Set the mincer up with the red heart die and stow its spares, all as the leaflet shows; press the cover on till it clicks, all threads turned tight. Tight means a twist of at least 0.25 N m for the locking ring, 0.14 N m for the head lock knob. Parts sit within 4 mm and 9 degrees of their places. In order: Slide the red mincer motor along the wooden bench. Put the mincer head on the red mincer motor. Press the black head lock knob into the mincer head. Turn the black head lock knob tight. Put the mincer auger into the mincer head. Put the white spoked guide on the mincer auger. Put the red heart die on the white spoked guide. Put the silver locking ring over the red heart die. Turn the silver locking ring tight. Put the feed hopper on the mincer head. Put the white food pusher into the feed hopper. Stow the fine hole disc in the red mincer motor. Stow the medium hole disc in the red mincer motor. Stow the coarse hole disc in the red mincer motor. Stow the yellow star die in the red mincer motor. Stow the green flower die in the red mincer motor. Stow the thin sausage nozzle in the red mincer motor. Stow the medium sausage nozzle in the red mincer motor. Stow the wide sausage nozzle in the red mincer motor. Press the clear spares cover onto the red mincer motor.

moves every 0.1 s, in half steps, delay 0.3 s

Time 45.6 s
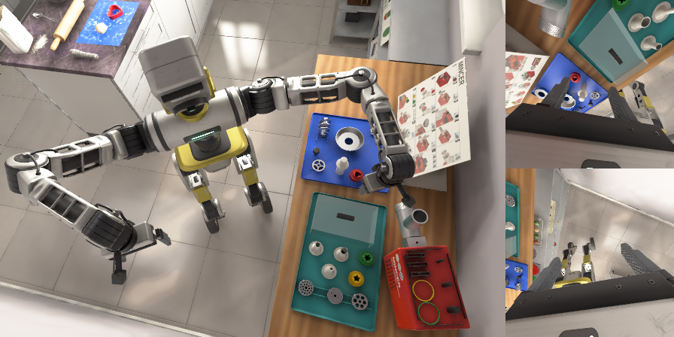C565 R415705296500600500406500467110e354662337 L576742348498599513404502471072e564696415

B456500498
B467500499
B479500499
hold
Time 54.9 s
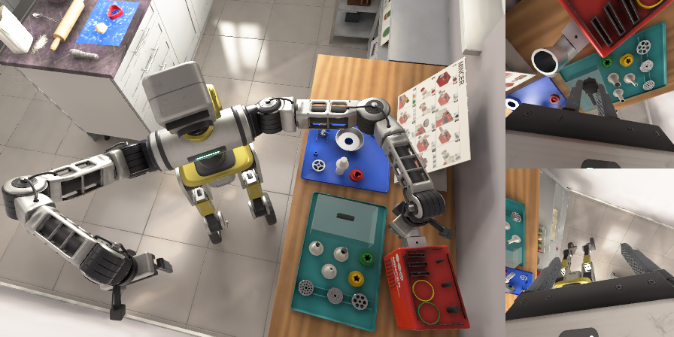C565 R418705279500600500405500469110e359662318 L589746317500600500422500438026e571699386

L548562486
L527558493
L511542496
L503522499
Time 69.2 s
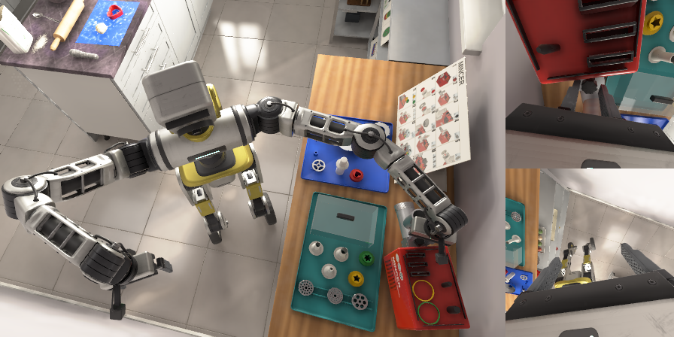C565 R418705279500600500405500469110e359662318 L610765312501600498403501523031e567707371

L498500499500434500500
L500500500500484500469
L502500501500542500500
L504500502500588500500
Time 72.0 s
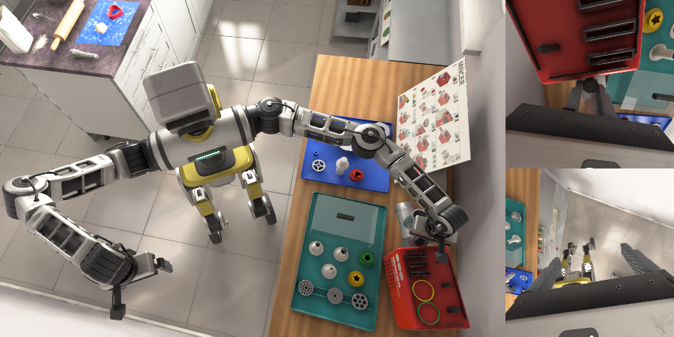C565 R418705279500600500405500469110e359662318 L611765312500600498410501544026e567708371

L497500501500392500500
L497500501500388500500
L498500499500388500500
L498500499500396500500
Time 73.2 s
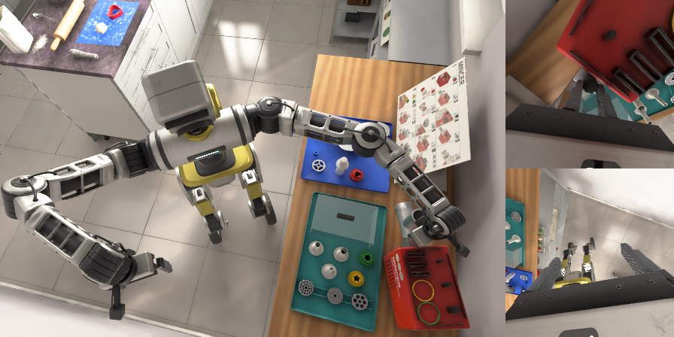C565 R418705279500600500405500469110e359662318 L610765312502600499407501464025e567707372

L499500497500566500500
hold
hold
hold
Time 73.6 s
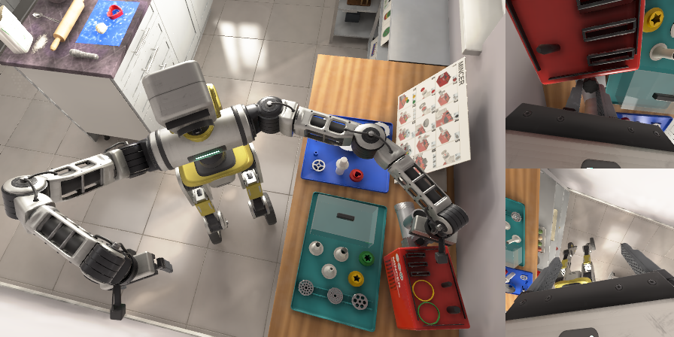C565 R418705279500600500405500469110e359662318 L611765312500600498410501544025e567708371

L494500499500454500510e501494507
L494500499500408500506
L497500503500388500500
L497500501500388500500
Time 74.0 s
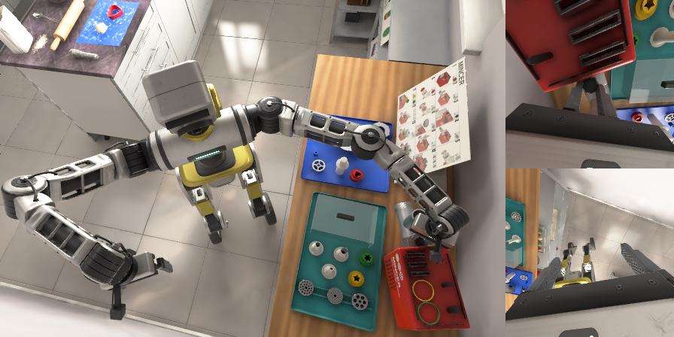C565 R418705279500600500405500469110e359662318 L611765312500600498415501553025e567708370

L498500499500388500500
L498500499500396500500
L498500499500434500500
L500500500500484500469
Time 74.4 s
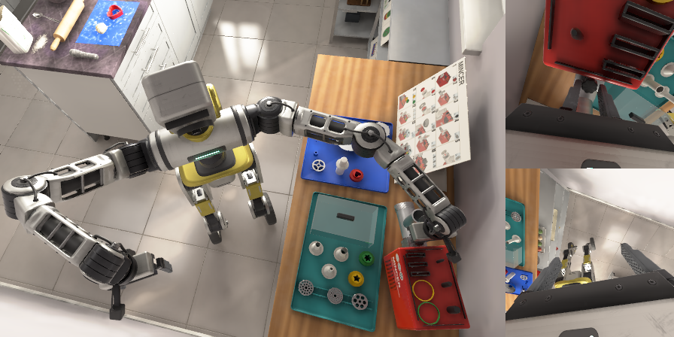C565 R418705279500600500405500469110e359662318 L610765312501600499400501491031e567707371

L503500499498542499500
L504500500498588499500
L504500500500610500500e499496497
L503500499500614500500
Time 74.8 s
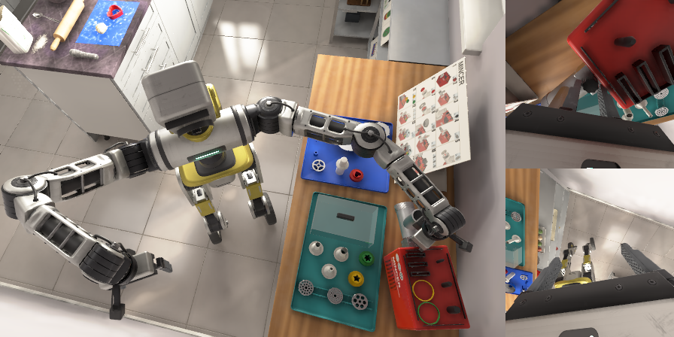C565 R418705279500600500405500469110e359662318 L610765312502600500422501437026e567707371

L502500496500612500500
L501500498499604502500
L499500497499566502500
L496500498500518500510
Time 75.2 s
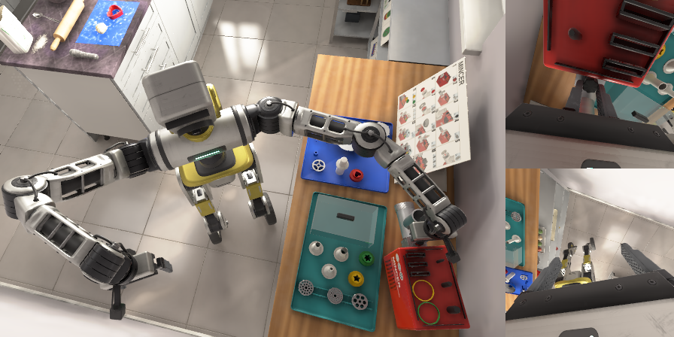C565 R418705279500600500405500469110e359662318 L610765312501600499400501495026e567706371

L494500499500458500505
L496500500499412502500
L497500501499392502500
L497500503500388500500
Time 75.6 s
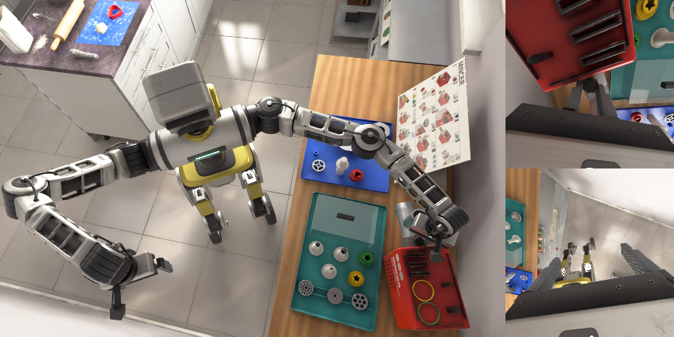C565 R418705279500600500405500469110e359662318 L611765312500600498414501552036e567707370

L497500501500388500500
L498500499500394500500
L499500497500434500500
L498500499500484500469
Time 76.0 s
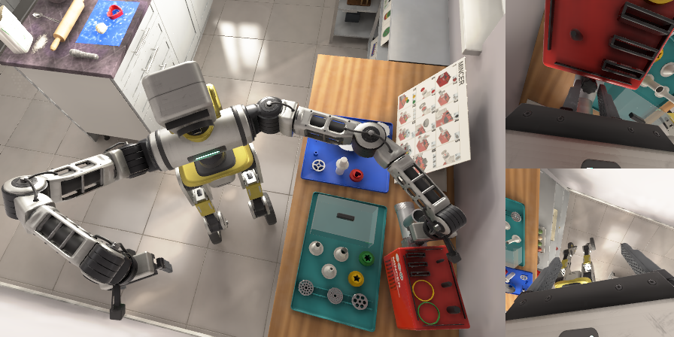C565 R418705279500600500405500469110e359662318 L610765312501600498402501481031e567707372

L502500501500542500500
L504500500500588500500
L504500500500610500500e498498499
L503500499500612500500
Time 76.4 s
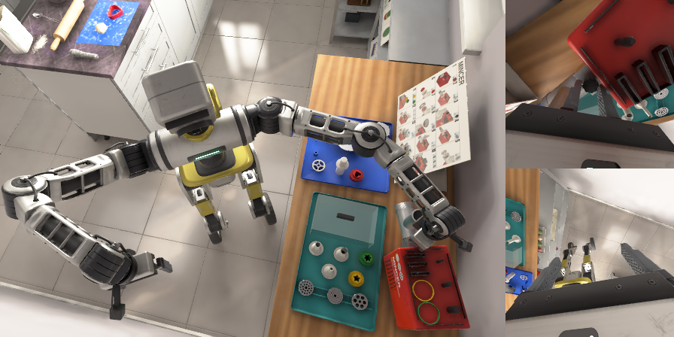C565 R418705279500600500405500469110e359662318 L610765312502600499422501437026e567707372

L501500498500612500500
L501500498500606500500
L499500497500566500500
L496500498500516500510
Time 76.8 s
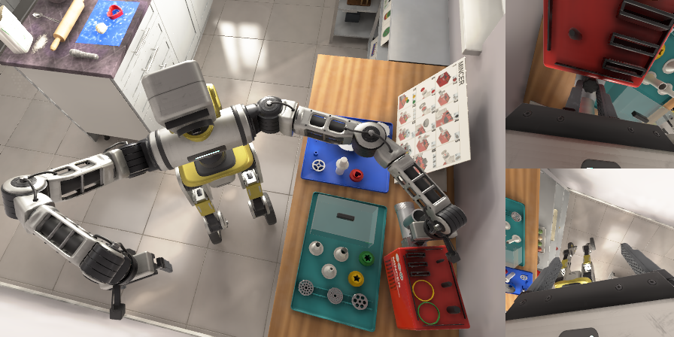C565 R418705279500600500405500469110e359661318 L611765312501600498400501505026e567707371

L494500499500458500505
L496500500500412500500
L499500502500392500500
L497500501500388500500
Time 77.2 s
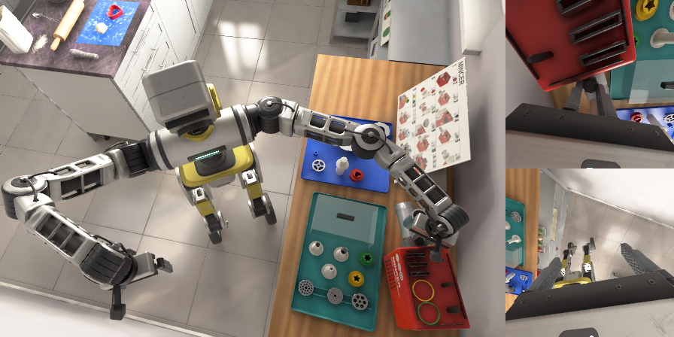C565 R418705279500600500405500469110e359662318 L611765312500600498414501551034e567707370

L496500500500388500500e499490502
L498500499500396500500
L499498497500434500500
L500500500500484500469
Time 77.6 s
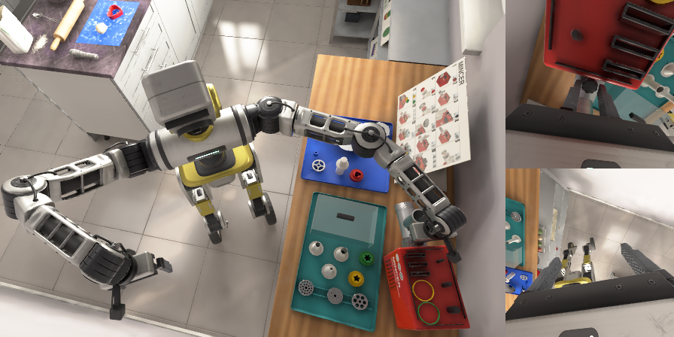C565 R418705279500600500405500469110e359662318 L610765312501600498402501481031e567707371

L503500499498542499500
L504500500500588500500
L504500500500608500500
L503500499498612499500
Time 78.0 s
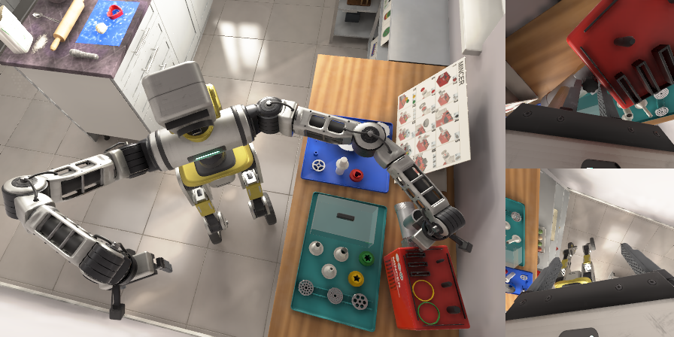C565 R418705279500600500405500469110e359662318 L609765312502600500422501437029e567706371

L501500498498612499500
L501500498500606500500
L499500497500566500500
L496500498500524500500
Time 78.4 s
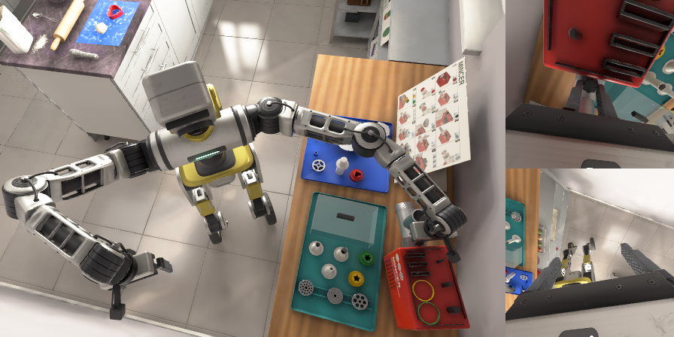C565 R418705279500600500405500469110e359662318 L610765312501600498400501505026e567707371

hold
hold
L494500499500454500510
L494500499500408500505
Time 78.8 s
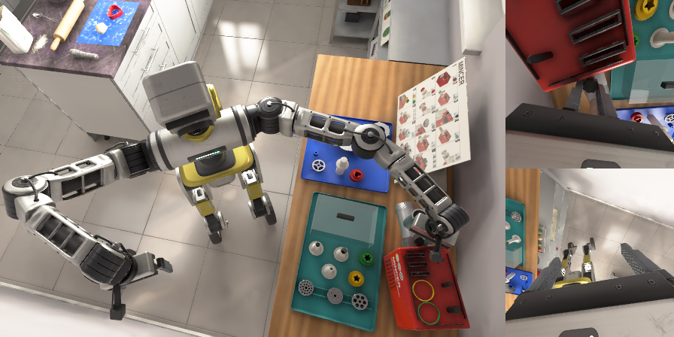C565 R418705279500600500405500469110e359662318 L611765312500600498415501553026e567707370

L494500499500388500500
L497500501500386500500
L498500499499388502500
L498500499499396502500e498494499
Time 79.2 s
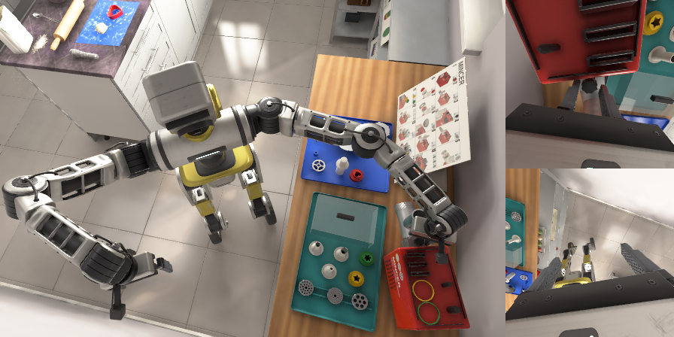C565 R418705279500600500405500469110e359662318 L610765312501600498403501523031e567707371

L498500499500434500500
L498500499501484498469
L500500500500544500500
L504502502500590500500
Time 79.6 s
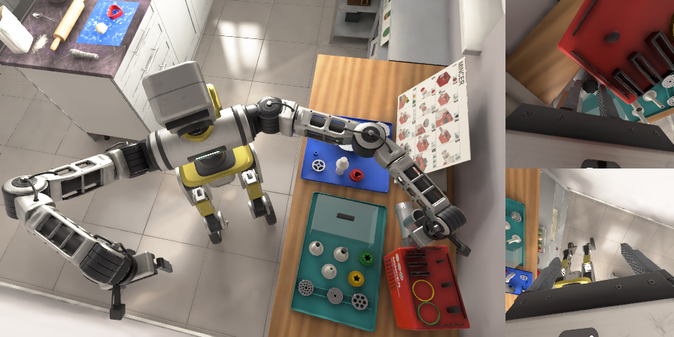C565 R418705279500600500405500469110e359662318 L610765312501600499417500444031e567707371

L504502500500608500500
L503502499500612500500
L501502498500612500500
L501502498500604500500
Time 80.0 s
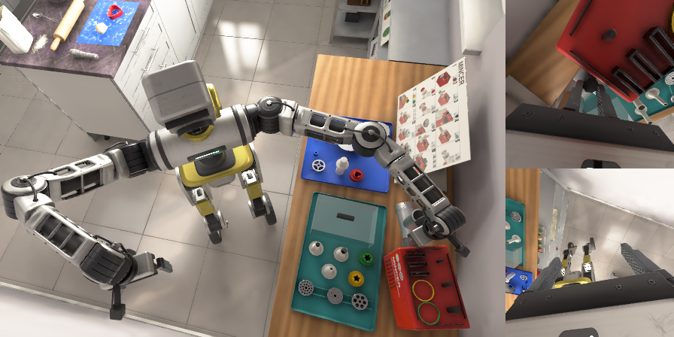C565 R418705279500600500405500469110e359662318 L610765312502600499410501456026e567706372

L499502497500566500500
L496502498500518500510
L494502499500458500506
L494500499500412500500
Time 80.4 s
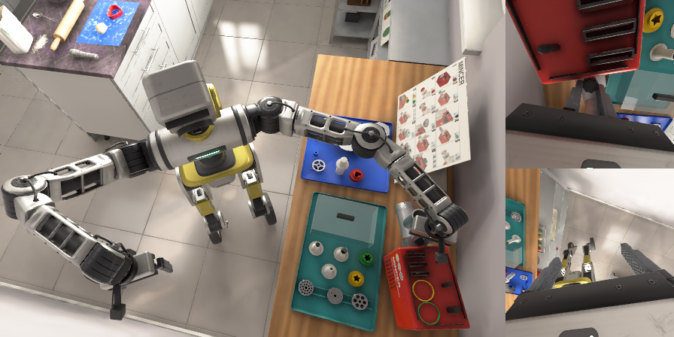C565 R418705279500600500405500469110e359662318 L611765312500600498410501544025e567707371

L499498502500392500500
L497500501499388502500e500494504
L498500499499388502500
L498500499500396500500
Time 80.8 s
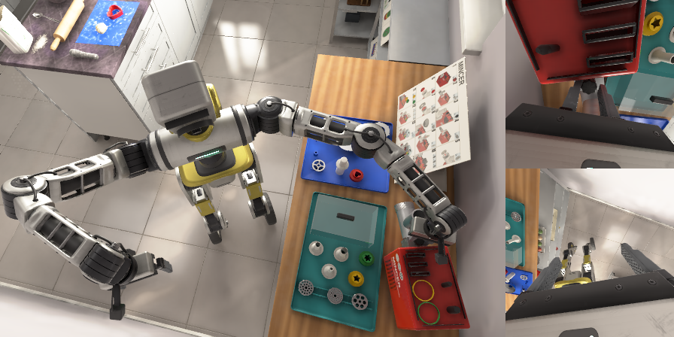C565 R418705279500600500405500469110e359662318 L610765312501600498403501522031e567707371

L498500499500434500500
L500500500500484500469
L503500499500542500500
L503500499500588500500
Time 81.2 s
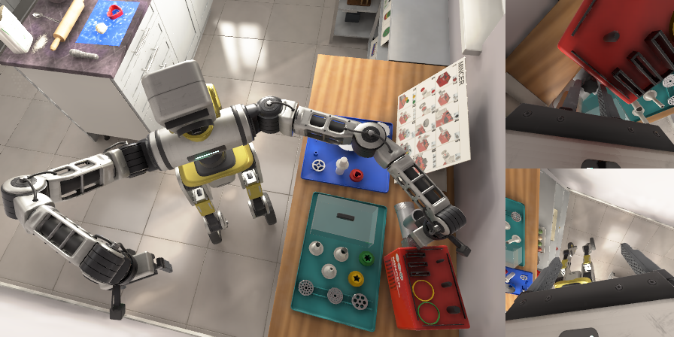C565 R418705279500600500405500469110e359661318 L610765312501600499417501445031e567707371

L504500500498610499500
L503500499498614499500
L503500499500614500500
L502500496500604500500
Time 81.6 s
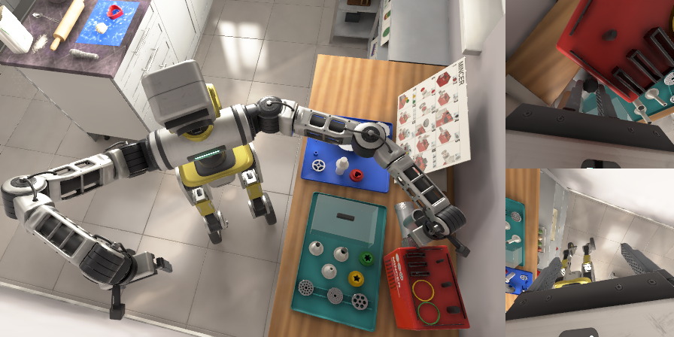C565 R418705279500600500405500469110e359661318 L610765312501600499407501464025e567707371

L499500497500566500500
L496500498500516500510
L494500499500458500506
L496500500500412500500e501490507
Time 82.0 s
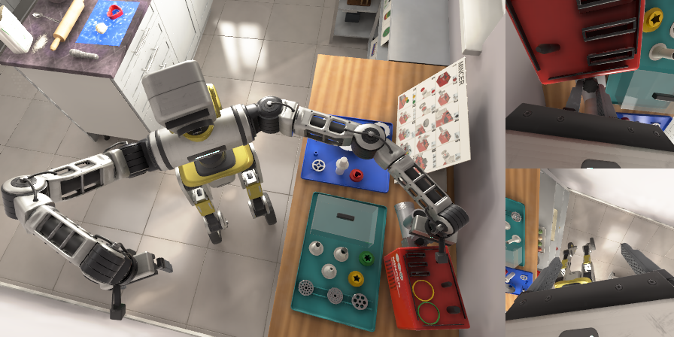C565 R418705279500600500405500469110e359661318 L611765312500600498407501536025e567708370

L499500502500392500500
L499500502500388500500
L497500501500388500500
L496500498500396500500
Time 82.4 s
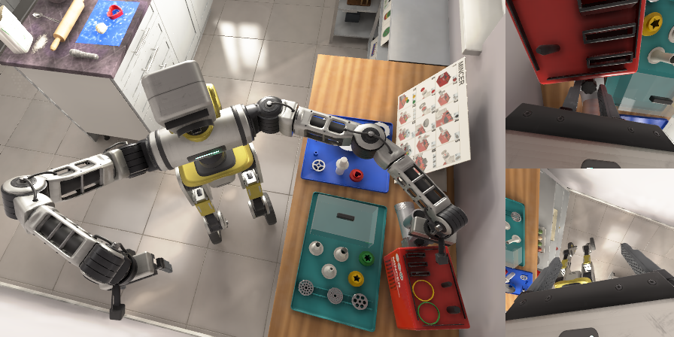C565 R418705279500600500405500469110e359662318 L610765312500600498403501522031e567707371

L498500499500434500500
L498500499500484500469
L503500499500542500500
L504500500500588500500
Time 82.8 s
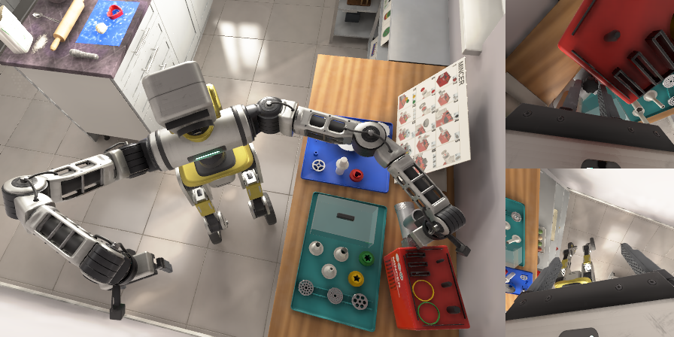C565 R418705279500600500405500469110e359662318 L610765312502600499417501444031e567706372

L504500500500610500500
L503500499500614500500
L502500496500612500500
L502500496500604500500
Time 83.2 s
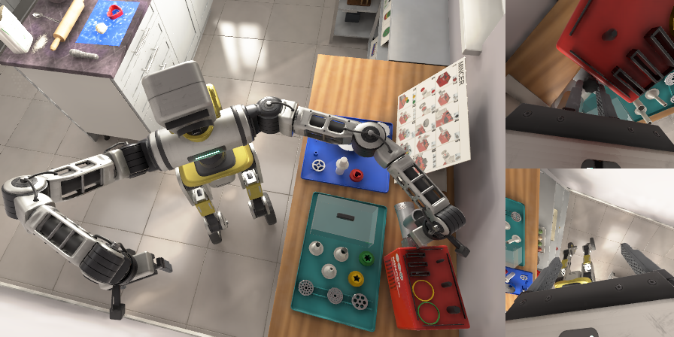C565 R418705279500600500405500469110e359662318 L610765312501600499407501464026e567707371

L499500497500566500500
L496500498500524500500
hold
hold
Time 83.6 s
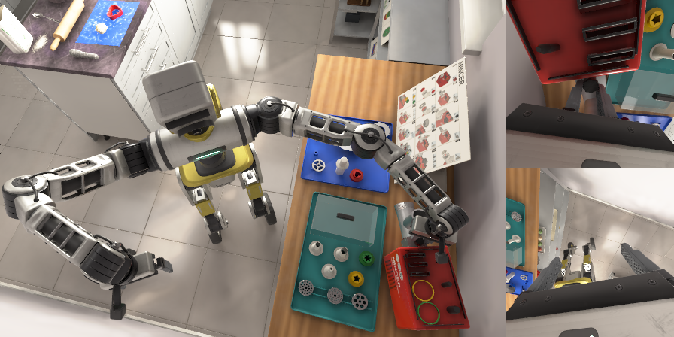C565 R418705279500600500405500469110e359662318 L611765312500600498406501535026e567707370

L494500499500454500510
L494500499500408500505
L497500501500388500500
L497500501500388500500e500490504
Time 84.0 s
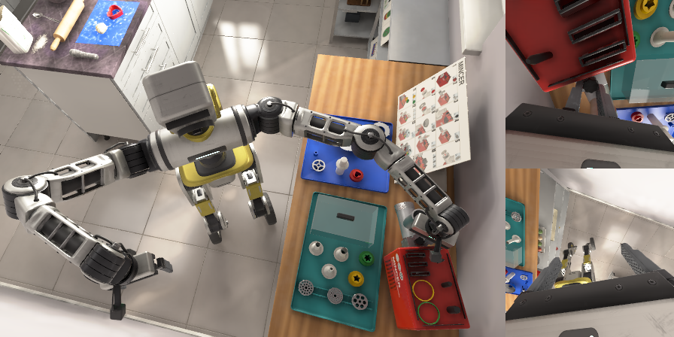C565 R418705279500600500405500469110e359662318 L611765312500600498415501553026e567707370

L496500498500388500500
L496500498498396499500
L498500499498434499500
L502500501500484500469
